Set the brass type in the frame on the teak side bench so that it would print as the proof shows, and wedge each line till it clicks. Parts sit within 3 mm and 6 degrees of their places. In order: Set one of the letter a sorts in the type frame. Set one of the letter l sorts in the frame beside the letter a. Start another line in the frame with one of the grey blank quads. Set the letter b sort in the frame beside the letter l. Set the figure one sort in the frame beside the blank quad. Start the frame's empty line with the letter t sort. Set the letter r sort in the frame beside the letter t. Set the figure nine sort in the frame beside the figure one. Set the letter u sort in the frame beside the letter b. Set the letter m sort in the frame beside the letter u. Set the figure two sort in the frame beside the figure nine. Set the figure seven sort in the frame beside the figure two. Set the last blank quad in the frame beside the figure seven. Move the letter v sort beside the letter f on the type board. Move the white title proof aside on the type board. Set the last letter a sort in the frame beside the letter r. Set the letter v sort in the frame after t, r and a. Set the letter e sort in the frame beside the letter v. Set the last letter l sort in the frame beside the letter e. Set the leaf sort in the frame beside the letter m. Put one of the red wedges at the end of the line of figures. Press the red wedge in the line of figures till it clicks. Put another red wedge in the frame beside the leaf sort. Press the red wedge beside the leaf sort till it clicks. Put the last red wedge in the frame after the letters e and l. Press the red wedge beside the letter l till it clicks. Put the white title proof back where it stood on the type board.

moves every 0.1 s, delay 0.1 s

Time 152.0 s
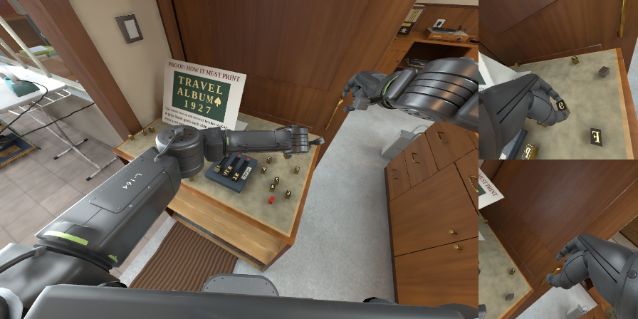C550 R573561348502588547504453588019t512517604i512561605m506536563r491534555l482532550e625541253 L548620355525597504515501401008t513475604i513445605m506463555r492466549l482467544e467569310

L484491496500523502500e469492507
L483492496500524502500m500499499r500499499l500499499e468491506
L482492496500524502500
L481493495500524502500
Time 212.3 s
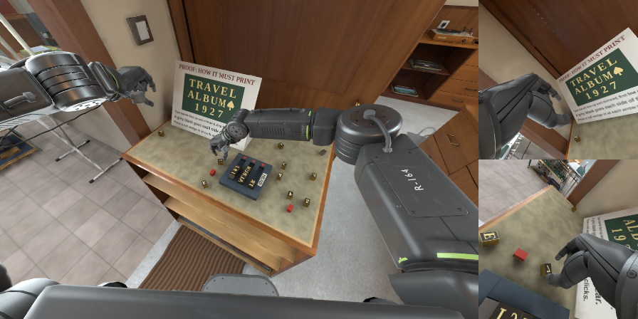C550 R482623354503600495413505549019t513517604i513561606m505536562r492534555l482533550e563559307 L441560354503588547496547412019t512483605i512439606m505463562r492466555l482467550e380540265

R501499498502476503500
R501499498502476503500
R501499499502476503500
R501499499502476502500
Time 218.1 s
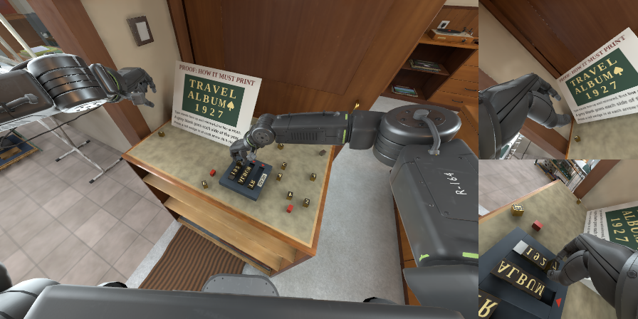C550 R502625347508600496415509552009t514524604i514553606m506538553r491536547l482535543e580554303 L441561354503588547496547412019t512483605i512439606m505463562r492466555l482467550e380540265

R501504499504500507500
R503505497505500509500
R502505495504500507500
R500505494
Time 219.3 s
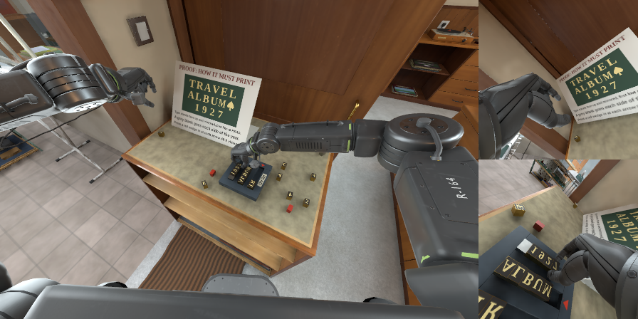C550 R501627346499600501415499552010t513523604i513554606m506538553r491536547l482535543e584557301 L441561354503588547496547412019t512483605i512439606m505463562r492466555l482467550e379540265

Rt500498500i500501500
Rt500498500i500502500
Rt500497500i500502500
Ri501503500
Rt500499500i500503499m500499503r500500501l500500501
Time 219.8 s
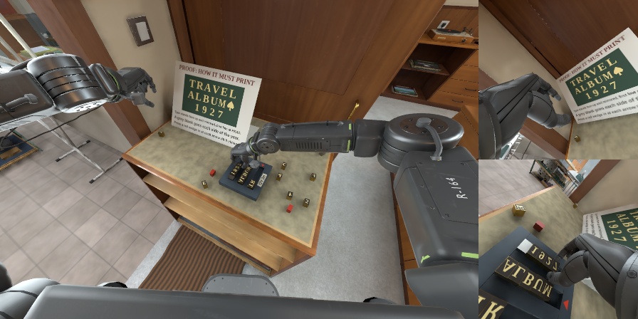C550 R501627346499600501415499552015t513520604i514557606m506538553r491536547l482535543e584557302 L441561354503588547496547412019t512483605i512439606m505463562r492466555l482467550e379540265

Rm500500505r500498505l500498505
Ri499501500m500500505r500499504l500499504
R501496499m500500505r500499506l501498503
R501489499i499500500m500499504l501499503e500492500 Le501500501
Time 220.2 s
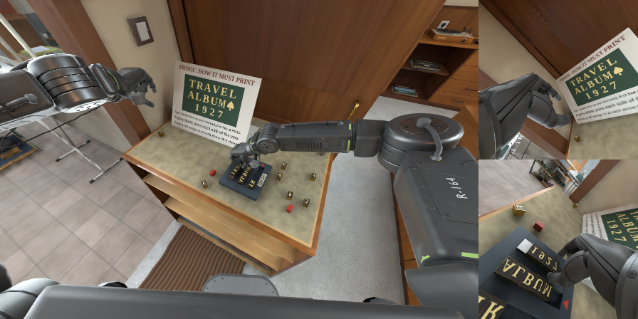C550 R501627346499600501415499552016t513520604i513559606m506537559r491535551l482534547e584557302 L441561354503588547496547412019t512483605i512439606m505463562r492466555l482467550e379540265

R501479498m500499503r500499504e500486500
R501469498r500500502
R504467499500504500500t500498500i500502500m499500501l500500501
R510473500500511500500
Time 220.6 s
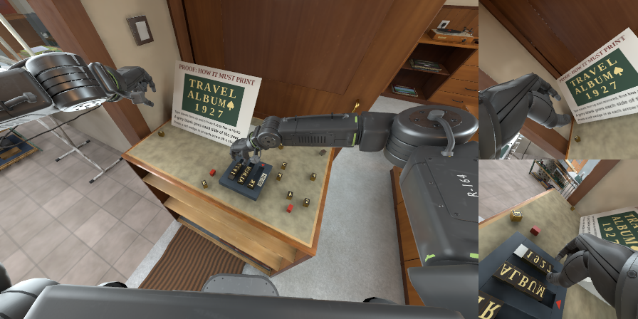C550 R502619346499600501415499553016t513519604i513559605m506536562r491534555l482533549e585552301 L441561354503588547496547412019t512483605i512439606m505463562r492466555l482467550e380540265

R517483502500519500500
R525491504500523500500
R530497505500524500500
R535499506500524499500e516496491
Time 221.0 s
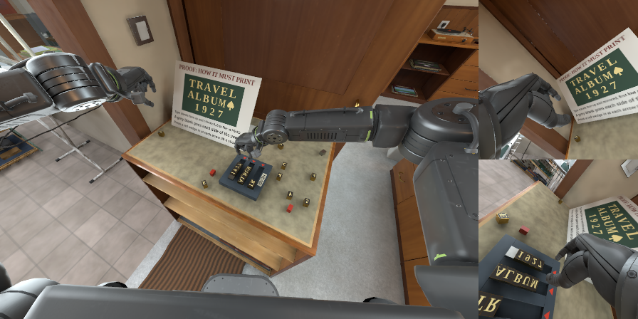C550 R508615347500600501429499570018t512518604i513561605m505536562r491534555l482533550e590549299 L441561354503588547496547412019t512483605i512439606m505463562r492466555l482467550e380540265

R537501507500525499500e515497491
R538502507500525499500
R539503508500525499500
R540503508500525499500
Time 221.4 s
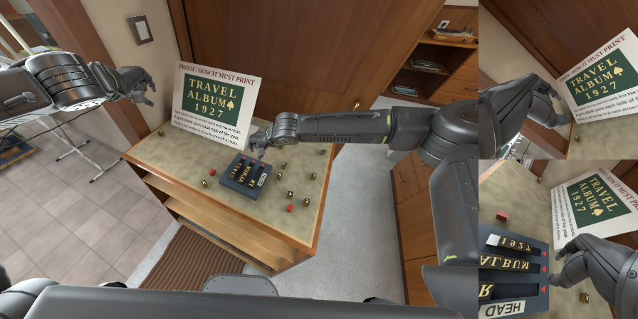C550 R520615350501600501451499587018t512518604i513561605m505536562r491534555l482533550e595548295 L441560354503588547496547412019t512483605i512439606m505463562r492466555l482467550e380540265

R541504508500525499500
R542504508500525499500
R543504509500524499500
R543504509501524500500e512501491
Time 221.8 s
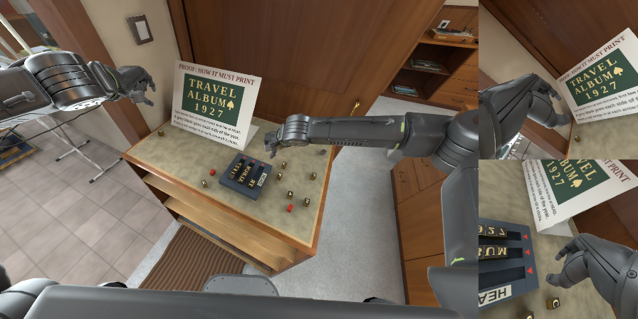C550 R533616353501600500477500597018t512518604i513561605m505536562r491534555l482533550e600550292 L441560354503588547496547412019t512483605i512439606m505463562r492466555l482467550e379540265

R543504509501524500500e509502493
R543504509501525500500
R543504510500525499500
R544504510500525499500
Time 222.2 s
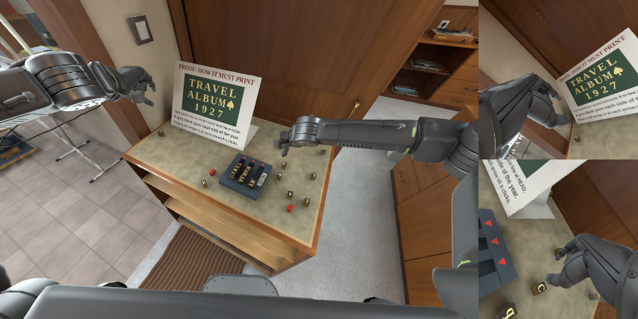C550 R547618356501600501504499600018t512518604i513561605m505536562r491534555l482533550e604550289 L441560354503588547496547412019t512483605i512439606m505463562r492466555l482467550e379540265

R544503510500525500500
R544503509501525500500
R545503509501525500500e505503496
R545503509500525500500e503500497
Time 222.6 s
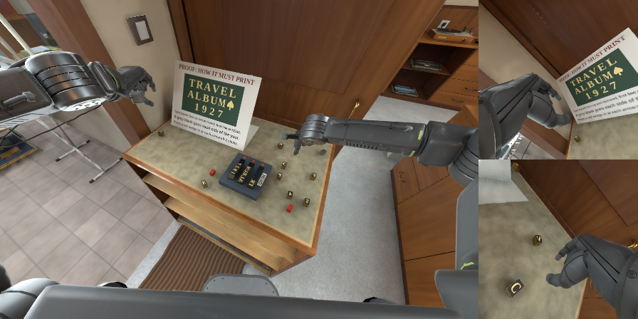C550 R561619360501600500531499595018t512518604i513561605m505536562r491534555l482533550e607552287 L441560354503588547496547412019t512483605i512439606m505463562r492466555l482467550e379540265

R544503509500525500500
R544503510500525500500
R543502509501525500500
R543502509501524500500
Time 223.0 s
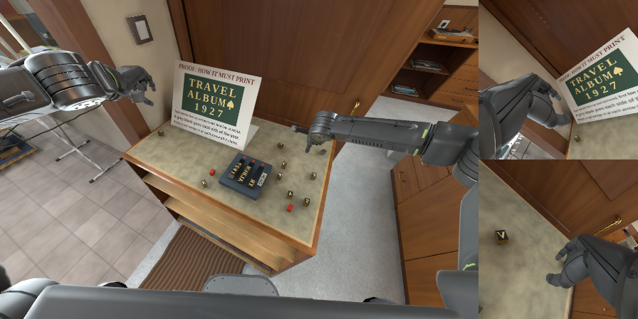C550 R575620363501600500556500583019t512518604i513561605m505536562r491534555l482533550e607552286 L441560354503588547496547412019t512483605i512439606m505463562r492466555l482467550e379540265

R542503508500524500500
R540504508500524500500
R535506506500525500500e491501508
R529507505500525500500e487497511
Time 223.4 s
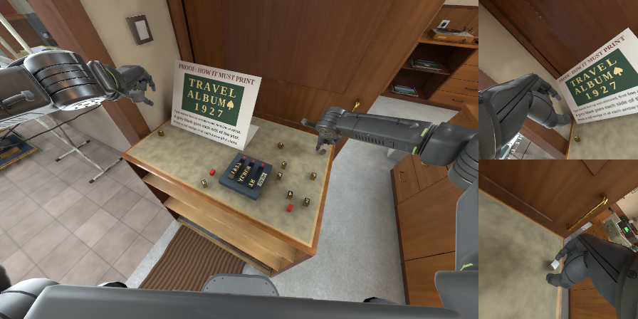C550 R588622366500600500576500565019t512518604i513561605m505536562r491534555l482533550e606554287 L441560354503588547496547412019t512483605i512439606m505463562r492466555l482467550e379540265

R520507503500521500500e486497512
R511504502
hold
hold
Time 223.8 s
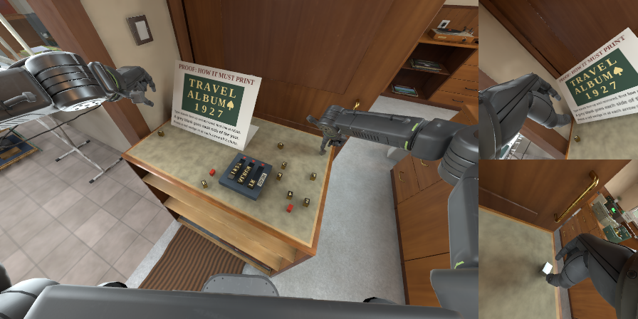C550 R593624367500600500587501550019t512518604i513561605m505536562r491534555l482533550e603553290 L441560354503588547496547412019t512483605i512439606m505463562r492466555l482467550e379540264

R501499499
hold
R500501499
R500508500501500500500
R500516500
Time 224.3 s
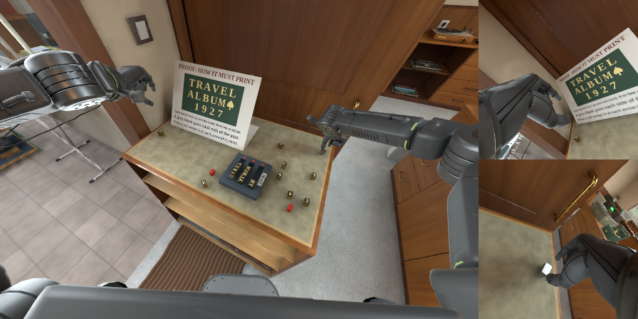C550 R593624367500600500587500549019t512518604i513561605m505536562r491534555l482533550e603554290 L441560354503588547496547412019t512483605i512439606m505463562r492466555l482467550e379540265

R500519500
R500517500
R500511499
hold
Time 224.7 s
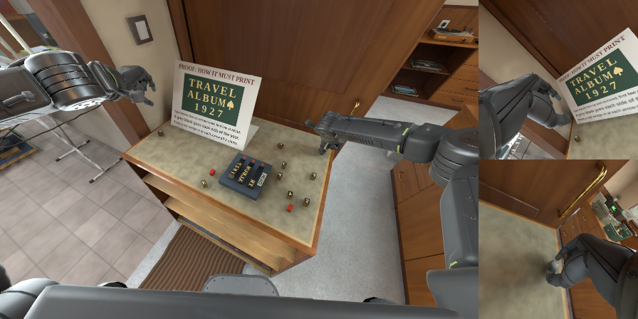C550 R593630368500600500587500549019t512518604i513561605m505536562r491534555l482533550e602557291 L441560354503588547496547412019t512483605i512439606m505463562r492466555l482467550e379540265

hold
Rt500501500i500499500
Rt500506499i500495499
Rt500502500i500498500
Rt500504500i500495500
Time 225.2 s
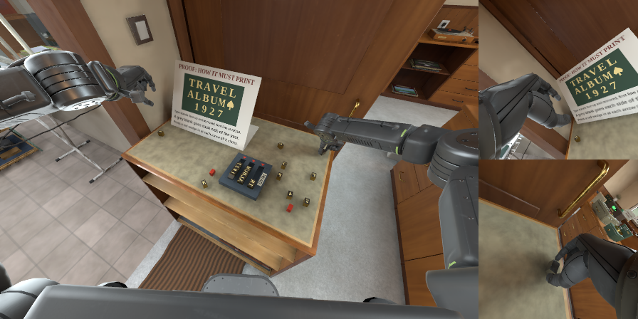C550 R594630368500600500587500549015t513520604i513559605m505536562r491534555l482533550e602557291 L441560354503588547496547412019t512483605i512439606m505463562r492466555l482467550e379540265

Rt500503500
Ri500495500
Rt500501500i500495500
Rt500499500i500497500
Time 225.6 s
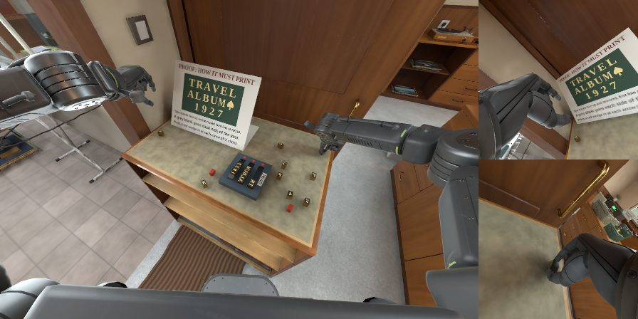C550 R594630368500600500587500549011t513522604i513555606m505536562r491534555l482533550e602557291 L441560354503588547496547412019t512483605i512439606m505463562r492466555l482467550e379540265

Rt500505499i500495498
Rt501511497i501490496m500500498r500500498l500501498
R500498499t502516495i502487495m501500497l501500498
R500493499r500500498l501500498
R500487499t501514496m500500497r500500498l501501498
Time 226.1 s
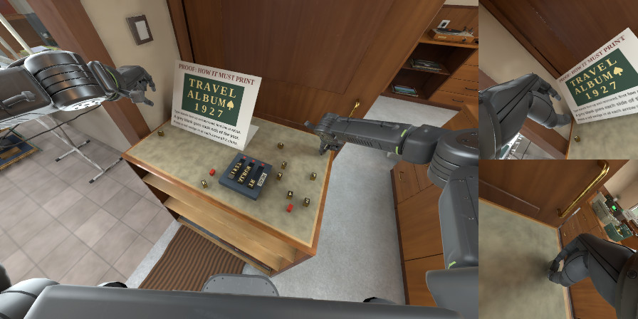C550 R594630368500600500587500549009t513524604i513553605m505536560r491534554l482533548e602557291 L441560354503588547496547412019t512483605i512439606m505463562r492466555l482467550e379540265

R500479499i502487496m500500497r500500498l501500498
R499473499500499500500r500500498l500500498
R495473498500493500500m500500497r500500498l500500498e505484495
R490477496500485499500
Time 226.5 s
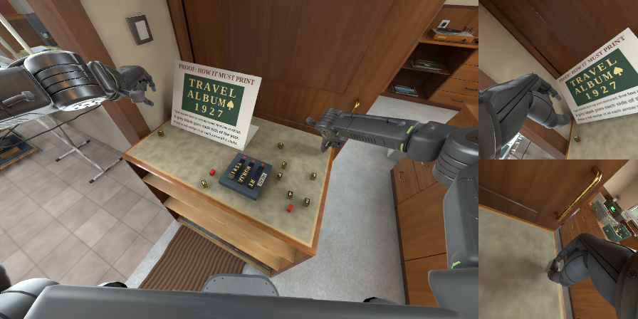C550 R593624368500600501587500550009t512524604i513553605m506536557r492534551l482533546e604554289 L441560354503588547496547412019t512483605i512439606m505463562r492466555l482467550e379540264

R483482494500479499500m500500498r500500498l500501498
R476485493500476499500
R471488492500474500500m500501498r500501498
R467489492499474500500
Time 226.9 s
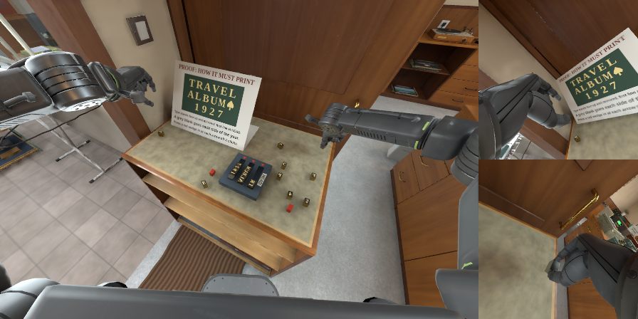C550 R588618366501600501573499568009t512524604i513553605m506536554r492534549l482534544e607550286 L441560354503588547496547412019t512483605i512439606m505463562r492466555l482467550e379540265

R465491492499474500500
R463492492499475500500e500493499
R462493492500475500500r500501499l500501499
R460494492500475500500
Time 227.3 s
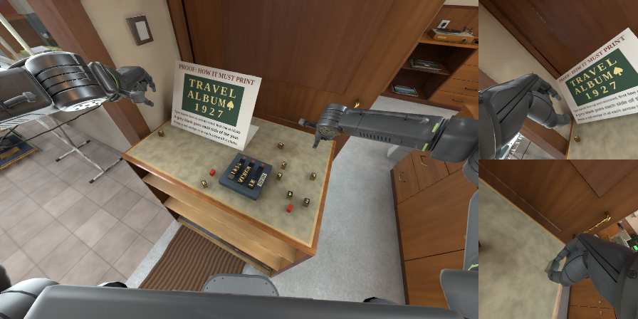C550 R576616364501600500551499586009t512524604i513553605m506537553r492535548l482534543e608548285 L441560354503588547496547412019t512483605i512439606m505463562r492466555l482467550e379540265

R459495492500474500500
R459495492499474500500
R459496492499475500500
R458496492499475500500e492496507
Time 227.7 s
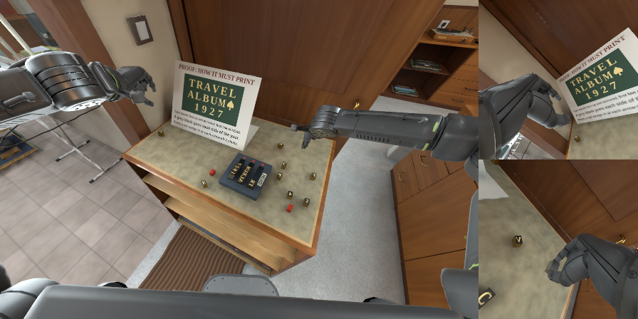C550 R563614362502600500525499597009t512524604i513553605m506537553r492536547l482535543e607547286 L441560354503588547496547412019t512483605i512439606m505463562r492466555l482467550e379540265

R457497492500475500500e491497508
R456497492500474500500e489496509
R456498491500474501500e489497509
R456499491499475501500
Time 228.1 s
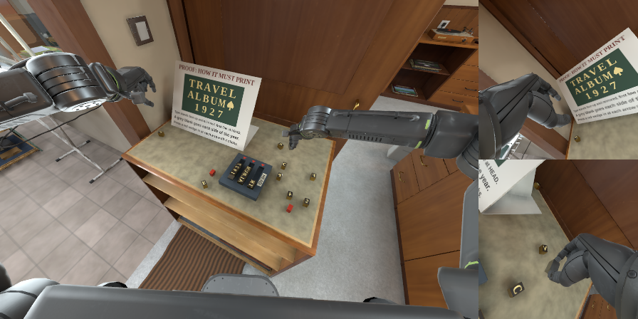C550 R549614360503600500497500600009t512524604i513553605m506537553r492536547l482535543e604546289 L441561354503588547496547412019t512483605i512439606m505463562r492466555l482467550e379540265

R456499491500475501500
R456500491500475501500
R457501491500474501500
R457501491500474501500
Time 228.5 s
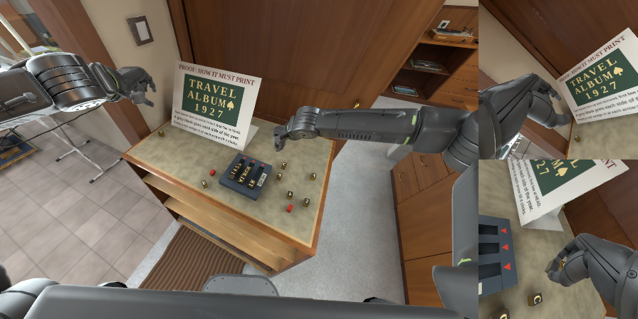C550 R535614357502600500469501595009t512524604i513553605m506537553r492536547l482535543e599547292 L441561354503588547496547412019t512483605i512439606m505463562r492466555l482467550e379540265

R457502491500475501500e480499513
R458503491500475501500
R458504490500475501500
R460505490500475501500
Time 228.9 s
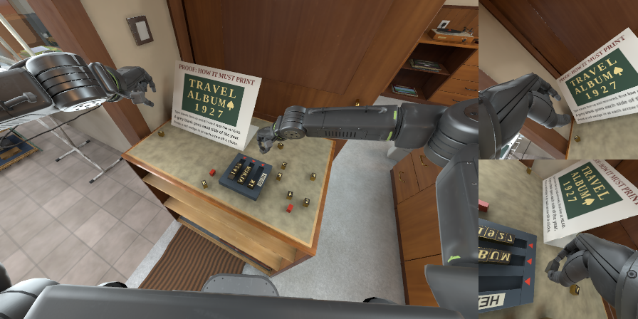C550 R521615355502600500443501582009t512524604i513553605m506537553r492536547l482535543e593546297 L441560354503588547496547412019t512483605i512439606m505463562r492466555l482467550e379540265

R462506490500475501500
R466508491500475501500
R471511491500474501500
R478512493500476501500
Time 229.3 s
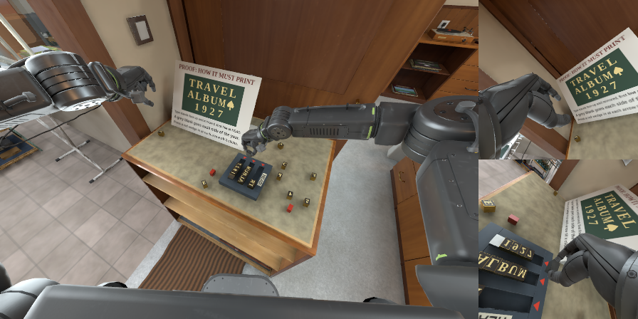C550 R509617352501600500422501563009t512524604i513553605m506537553r492536547l482535543e586550300 L441560354503588547496547412019t512483605i512439606m505463562r492466555l482467550e380540265

R486510495500482501500
hold
hold
hold
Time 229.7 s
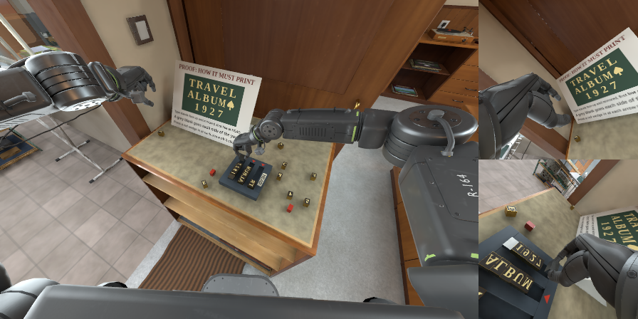C550 R504620351500600500412500547009t512524604i513553605m506537553r492536547l482535543e584554301 L441560354503588547496547412019t512483605i512439606m505463562r492466555l482467550e380540264

hold
hold
R500505498497501496500
R499511498494502492500
R499512498494502491500
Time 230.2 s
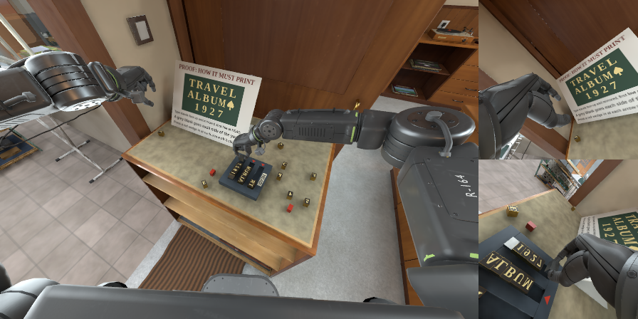C550 R504621351502600499412503547009t512524604i513553605m506537553r492536547l482535543e582554302 L441560354503588547496547412019t512483605i512439606m505463562r492466555l482467550e379540265

R499510499
R499506499500501499500e494499502
R499503499502500503500
R501503498504500507500
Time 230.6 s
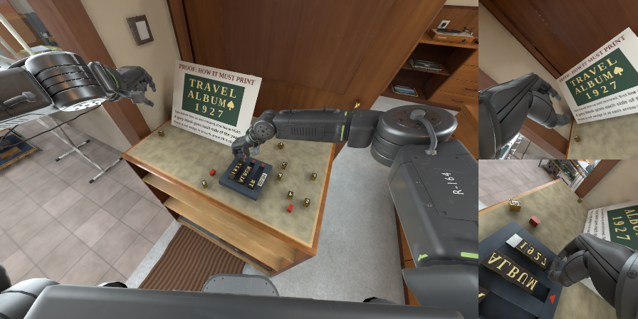C550 R503624351508600495413510549009t512524604i513553605m506537553r492536547l482535543e580554303 L441560354503588547496547412019t512483605i512439606m505463562r492466555l482467550e380540264

R503504497505500508500
R503505495504500507500
R501504495
R500503495
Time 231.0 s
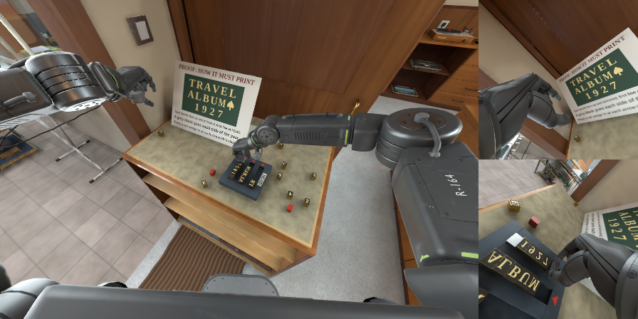C550 R503626350500600499413501549009t512524604i513553605m506537553r492536547l482535543e583556302 L441560354503588547496547412019t512483605i512439606m505463562r492466555l482467550e379540265

hold
hold
hold
hold
hold
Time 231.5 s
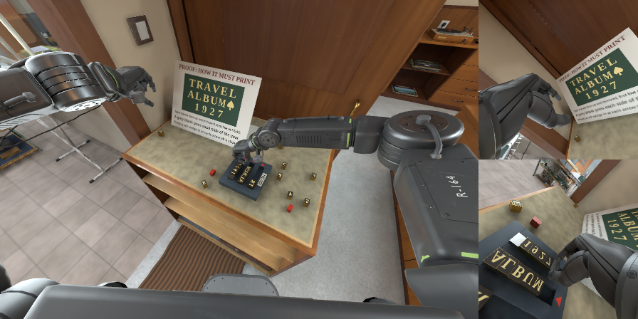C550 R503627349499600499413500549011t512523604i513554605m506537553r492536547l482535543e583556302 L441560354503588547496547412019t512483605i512439606m505463562r492466555l482467550e380540264

Rt502507498i501493498
Rt501500500i500499500
Rt500499500i500501500
Rt500498500i500501500
Rt500498500i500502500
Rt500498500
Rt500499500
Ri500502500m500499503r500499502l500499501
R501496499m500500505r500499503l500498505
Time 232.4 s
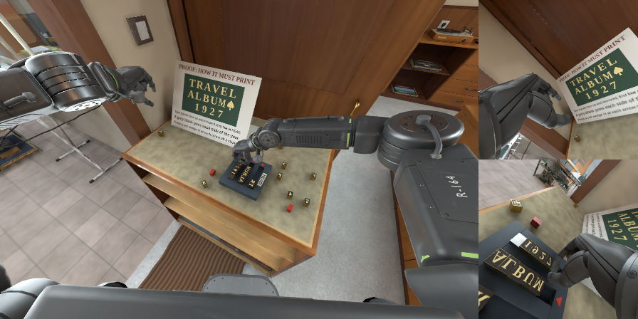C550 R503627349499600499413500549014t512521604i513557605m506537553r492536547l482535543e583556302 L441560354503588547496547412019t512483605i512439606m505463562r492466555l482467550e380540265

R501489499t501499501i500502500m500500506l500499504
R501479499m500500505r500499505l500499502
R501469498m500500504l501499502
R509468504500503499500t500498500i500502500m500499503r500499504l501499503
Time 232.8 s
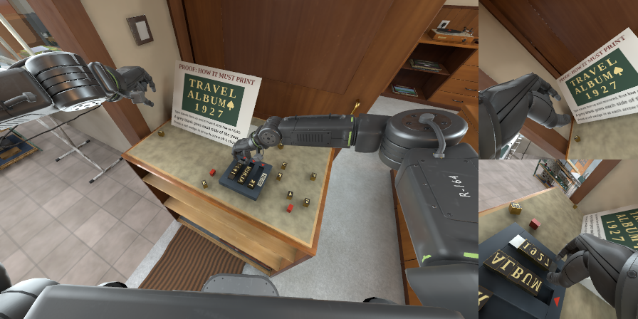C550 R503623349499600499413500549016t513520605i513559605m506537560r492534552l482533546e584554301 L441561354503588547496547412019t512483605i512439606m505463562r492466555l482467550e380540264

R524476513501508498500m500500502l501499502
R540488523501514497500l500500501e515489492
R552499528502517497500r500500501l500500501e517492491
R558504530502518498500
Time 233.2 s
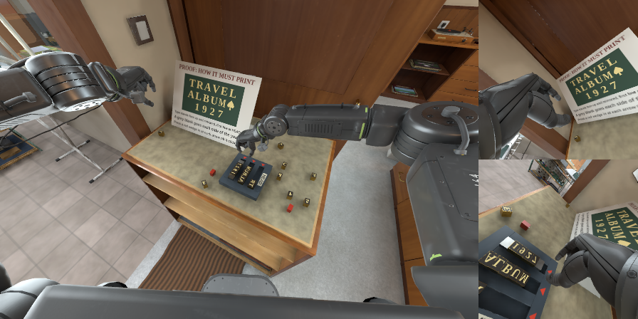C550 R511616354502600500418501557018t512518605i513561605m506537562r492533555l482532549e589550299 L441560354503588547496547412019t512483605i512439606m505463562r492466555l482467550e380540265

R561507531502518499500
R561507531501519500500
R560508532500519501500
R555508531500517501500
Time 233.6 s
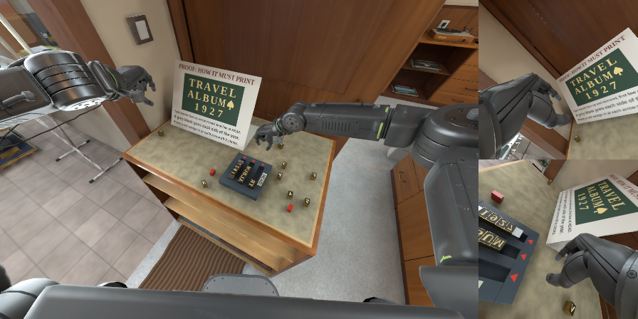C550 R530618364502600501431501572018t512518605i513561605m506537562r492533556l482532550e595551296 L441560354503588547496547412019t512483605i512439606m505463562r492466555l482467550e379540265

R548507530500515502500e505510497
R539508525500513502500
R529510520500512502500
R519510514501509501500
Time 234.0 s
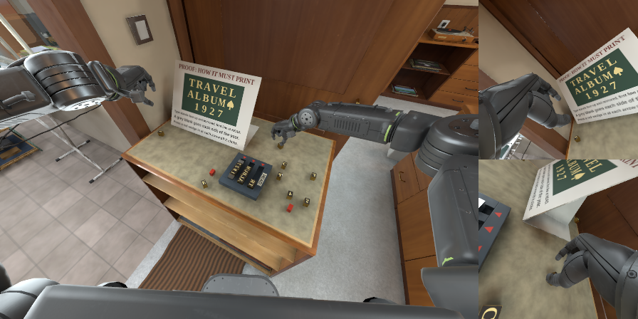C550 R545621374500600500444500583018t512518605i513561605m506537562r492533556l482532550e596554295 L441560354503588547496547412019t512483605i512439606m505463562r492466555l482467550e379540264

R511507508
R505503503
hold
hold
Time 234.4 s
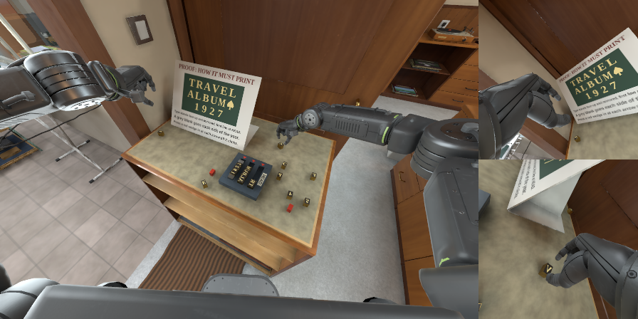C550 R549623377499600500449499586018t512518605i513561605m506537562r492533556l482532550e596556295 L441560354503588547496547412019t512483605i512439606m505463562r492466555l482467550e379540264

hold
R500508499500501500500
R499516500
R500520500
R500517499
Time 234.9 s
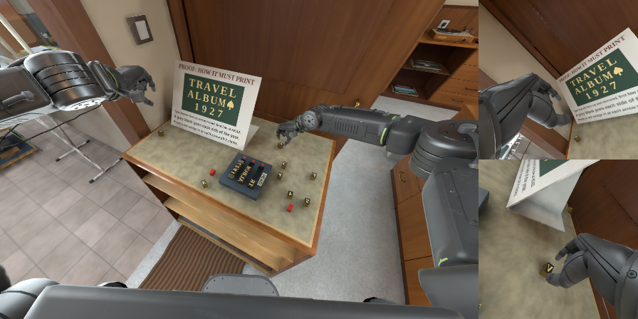C550 R548626377500600500450499587018t512518605i513561605m506537562r492533556l482532550e595558296 L441560354503588547496547412019t512483605i512439606m505463562r492466555l482467550e379540265

R500510498
R500505498
hold
Rt500501500
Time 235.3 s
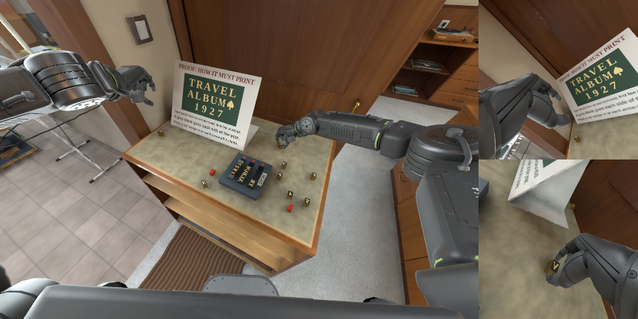C550 R548630377500600500450499587018t512518605i513561605m506537562r492533556l482532550e595559296 L441560354503588547496547412019t512483605i512439606m505463562r492466555l482467550e379540264

Rt500506499i500495499r500500499l500501500
Rt500503500i500498500r500501500
Rt500505500i500496500
Ri500497500
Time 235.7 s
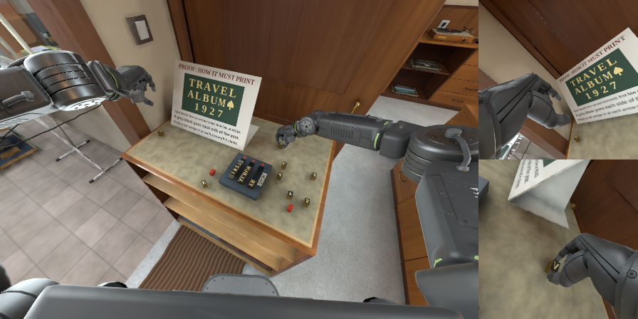C550 R548630377500600500450499587013t513522604i513558605m506537562r492534555l482533550e595559296 L441560354503588547496547412019t512483605i512439606m505463562r492466555l482467550e379540264

Rt500504500i500496500
Rt500499500i500496500r500499500
Ri500498500
Rt500506499i500496499
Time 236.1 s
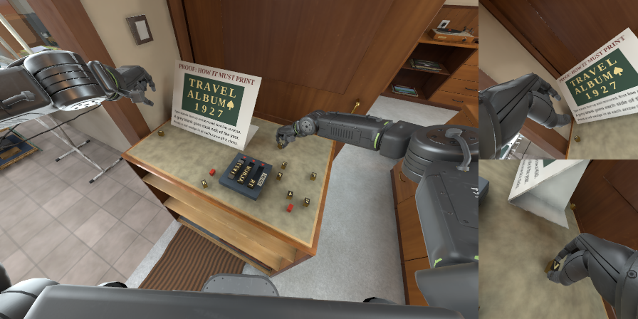C550 R548630377500600500450499587012t512522605i513555605m506537562r492534556l482533550e595559296 L441560354503588547496547412019t512483605i512439606m505463562r492466555l482467550e379540265

Rt501512497i501491497m500500498r500500498l500500498
R500498499t501516495i502487495m500500497
R500493499r500500497l501500498
R500487499t501515496i502486496m500500497l501501498
R500479498t501514496r500500498
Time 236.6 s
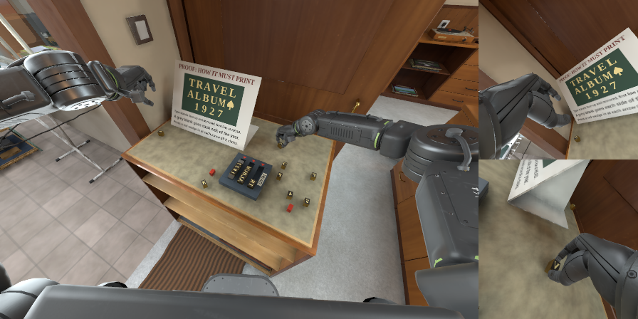C550 R548628377500600501450499587008t512525604i513554605m506537559r492533553l482533547e595559296 L441560354503588547496547412019t512483605i512439606m505463562r492466555l482467550e379540264

R501473495m500500497r500500498l500500498e504484498 Le500499501
R504471481r500500498l500500498
R508473465499500500500
R512480448m500500498r500500498l500500498
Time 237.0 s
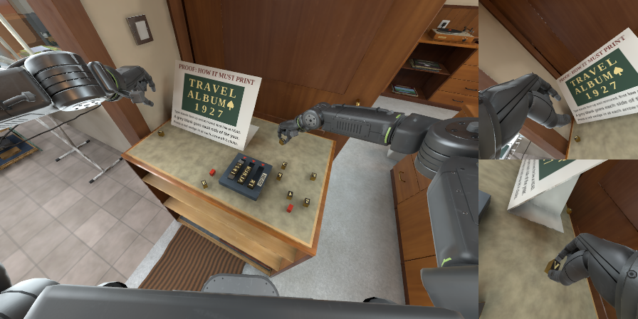C550 R549620373500600501450499587008t512525604i513554605m506537556r492533550l482534545e600553292 L441560354503588547496547412019t512483605i512439606m505463562r492466555l482467550e379540264

R514489437
R515497432e540491460
R514501431m500501498r500501498l500501499e538494457
R513505437
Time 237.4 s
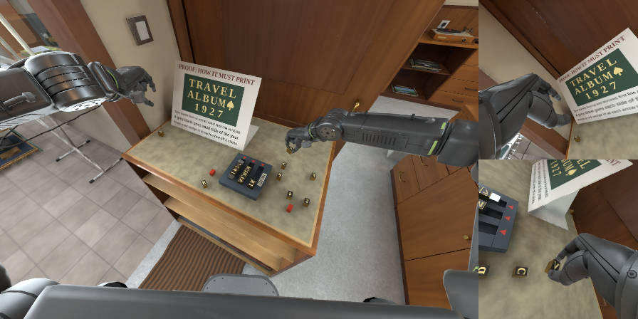C550 R554618353500600501450499587008t512525604i513554605m506537554r492534549l482534544e613549280 L441560354503588547496547412019t512483605i512439606m505463562r492466555l482467550e379540265

R511508445
R508512458499499500500
R506515469r499501500
R503513481
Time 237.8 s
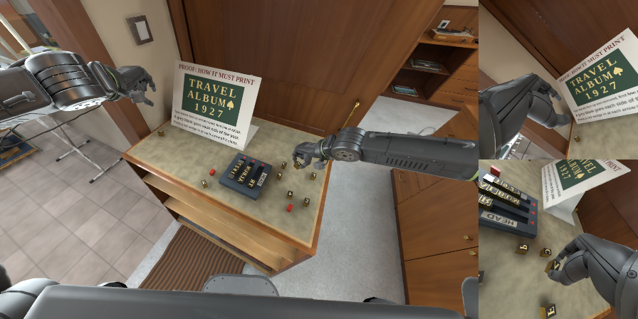C550 R557621339500600501450499586009t512525604i513554605m506538553r492534548l482535543e620550270 L441560354503588547496547412019t512483605i512439606m505463562r492466555l482467550e379540265

hold
hold
hold
Rr500501499
hold
